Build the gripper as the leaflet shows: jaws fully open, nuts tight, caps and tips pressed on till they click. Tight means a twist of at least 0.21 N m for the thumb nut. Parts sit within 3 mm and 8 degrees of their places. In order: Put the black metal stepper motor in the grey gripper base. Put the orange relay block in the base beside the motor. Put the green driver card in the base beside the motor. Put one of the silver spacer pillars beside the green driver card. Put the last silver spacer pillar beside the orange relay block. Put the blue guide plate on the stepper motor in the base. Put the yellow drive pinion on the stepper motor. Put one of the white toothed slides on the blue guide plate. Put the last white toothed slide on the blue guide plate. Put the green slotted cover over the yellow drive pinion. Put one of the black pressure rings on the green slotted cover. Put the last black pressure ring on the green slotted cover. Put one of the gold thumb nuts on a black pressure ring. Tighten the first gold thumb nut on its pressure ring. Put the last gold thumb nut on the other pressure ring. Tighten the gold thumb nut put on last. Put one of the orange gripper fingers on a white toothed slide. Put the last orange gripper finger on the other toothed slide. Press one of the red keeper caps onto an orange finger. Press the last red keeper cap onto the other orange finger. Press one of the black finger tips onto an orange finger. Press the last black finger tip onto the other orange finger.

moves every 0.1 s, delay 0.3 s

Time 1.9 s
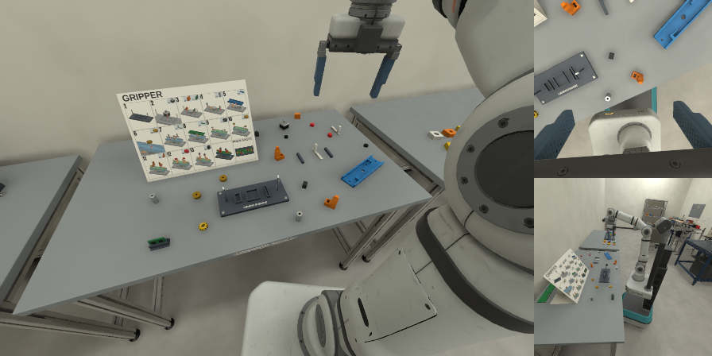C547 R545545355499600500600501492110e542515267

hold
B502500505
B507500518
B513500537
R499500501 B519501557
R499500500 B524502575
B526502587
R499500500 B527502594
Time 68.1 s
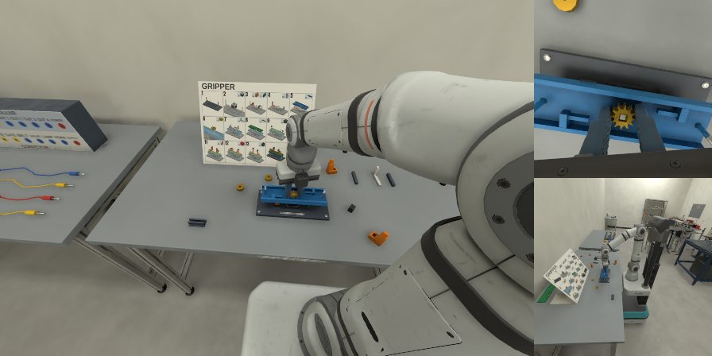C547 R524618344499600501599501517029e542515263

R501493501
R503482501
R512477505500496500500
R525479510500490500500
R537487516500484499500
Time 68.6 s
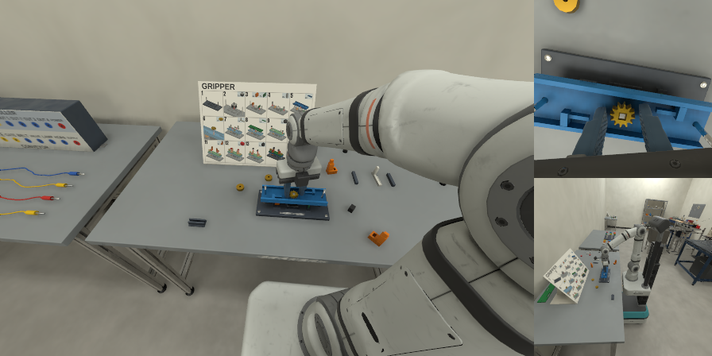C547 R524615344499600501599501517035e543515262

R544496519500480499500
R547503521499477499500
R548506522500476499500
R548507522500475499500
R548507521500474499500
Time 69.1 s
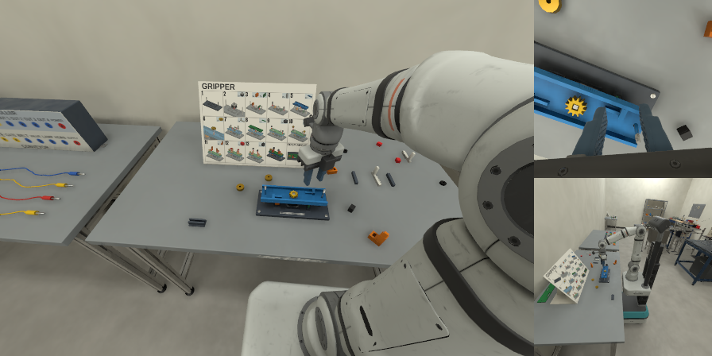C547 R543609352499600500589501546035e542515266

R548508522500473499500
R548507521501473499500
R548507521501473499500
R548507521500473499500
R547507521500475499500
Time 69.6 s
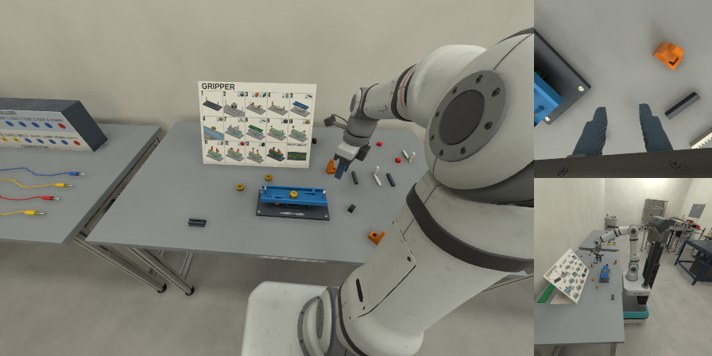C547 R569613363499600501558500581035e547517280

R546507521500477500500
R542506519500479500500
R537506517501483499500
R530505513501487499500
R524504510500490499500
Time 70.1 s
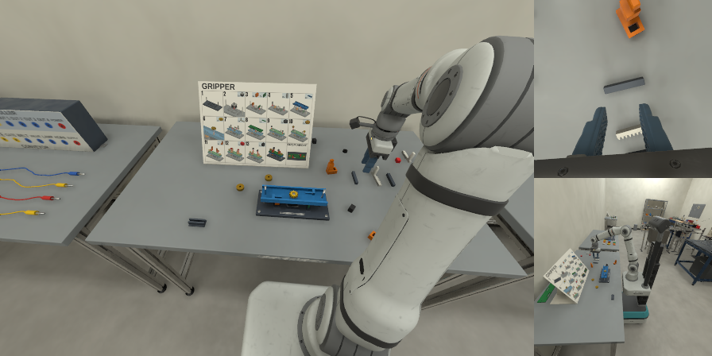C547 R593616374498600500517500599035e557522296

R516502507500493500500
R507501503
hold
hold
hold
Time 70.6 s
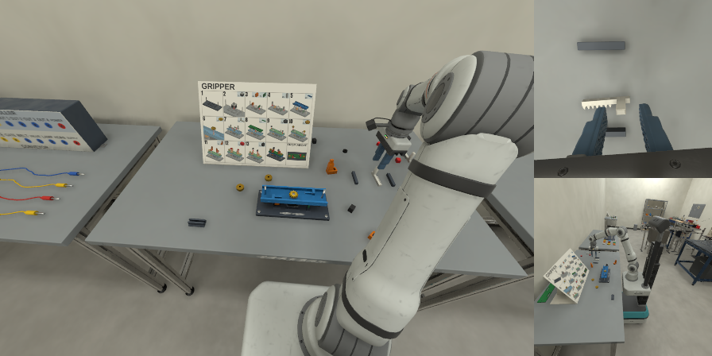C547 R604618378498600501501499600035e563525302

R501503498500501499500
R502508497
R501513498
R500516499
R500517500
R500515500
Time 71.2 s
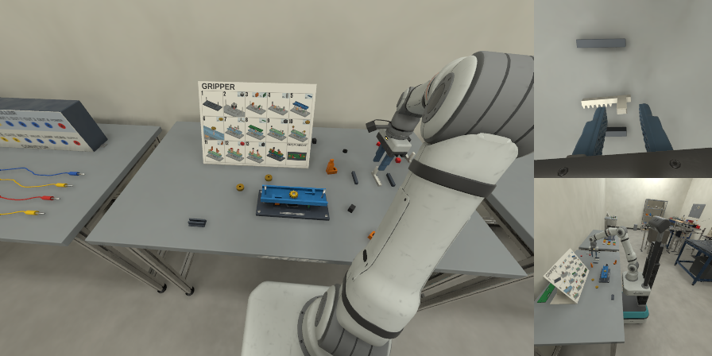C547 R604620377499600501502499600035e563525302

R500512500
R500508500500500500465
hold
hold
hold
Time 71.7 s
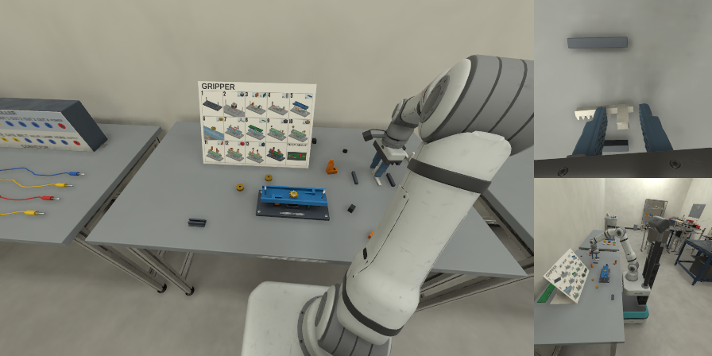C547 R604628377499600501502499600035e565527305

hold
hold
R498499499500501500500
R491496495500503500500
R481492491500507500500
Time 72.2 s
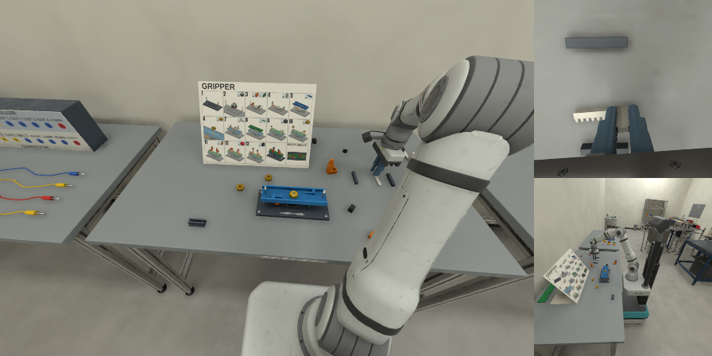C547 R604628377499600501502499600011e565527305

R471487487500515500500
R463483484500522500500
R457480481500527500500
R454479479500531500500
R453479478500534501500
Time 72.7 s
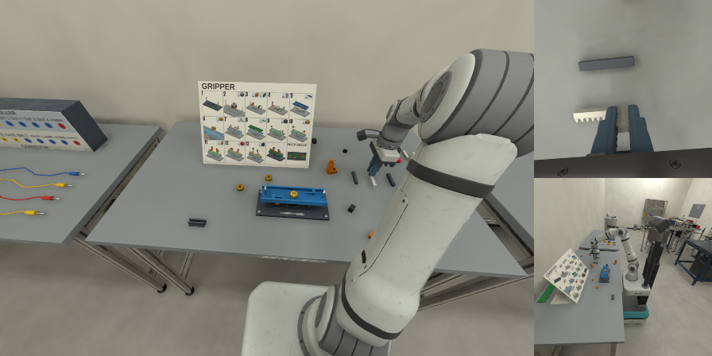C547 R595624373500600501518499598011e558522297

R453479478500536501500
R453479478499536501500
R452479478499536501500
R452479479500536501500
R452479479500535501500
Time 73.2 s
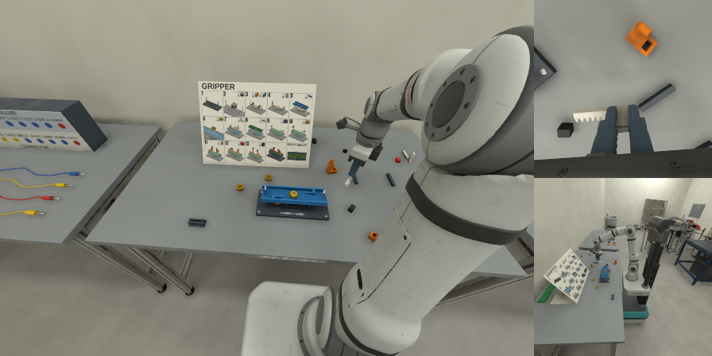C547 R570613362500600501571499570011e546516278

R454482479500533501500
R456487480500530501500
R463500483499524501500
R472513488499519501500
R484520494500511501500
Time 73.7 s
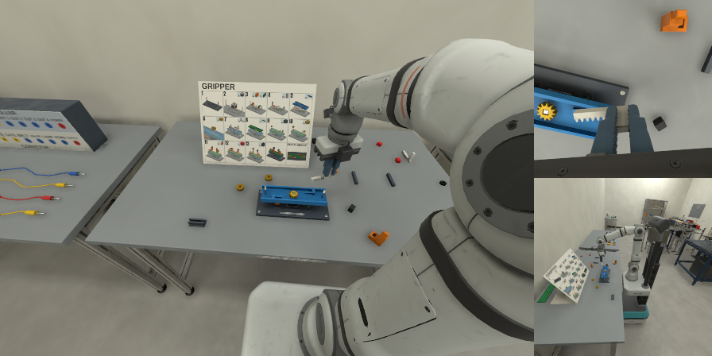C547 R545603351500600501599499515011e542515261

R494519498500505501500
R499512500
hold
hold
hold
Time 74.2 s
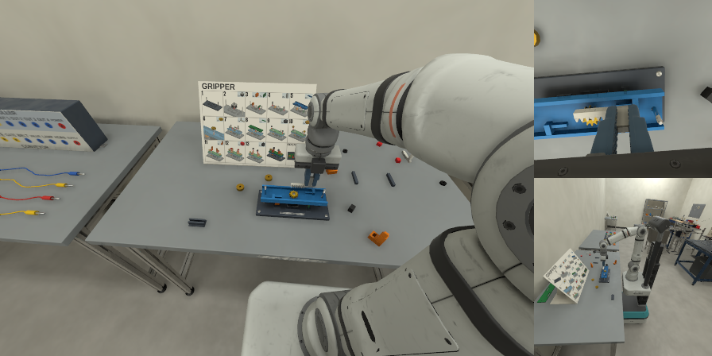C547 R535610347499600500600501490011e542515262

R500502500
R500504500500499500500
R500505500
R500504500
R500502500
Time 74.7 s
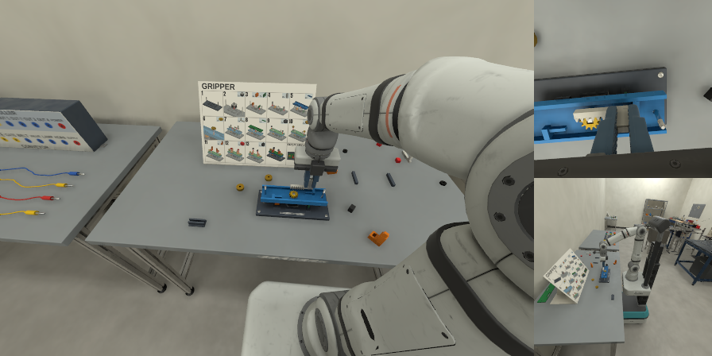C547 R535611347499600500600501491011e542515262

R500501501
hold
R500501501
R500503500
R500504500
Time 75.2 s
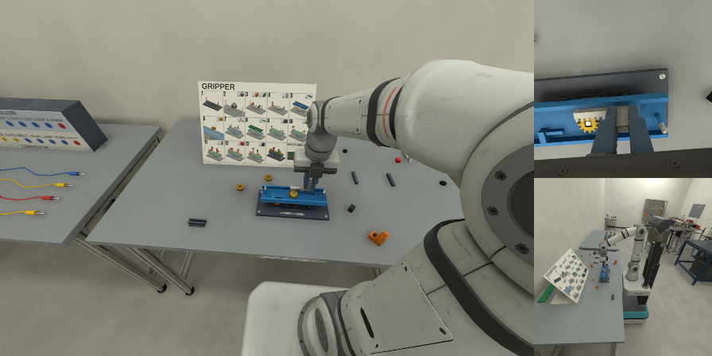C547 R535613347499600500600501491011e542515263

R500505499
R500504499
R500502500
hold
hold
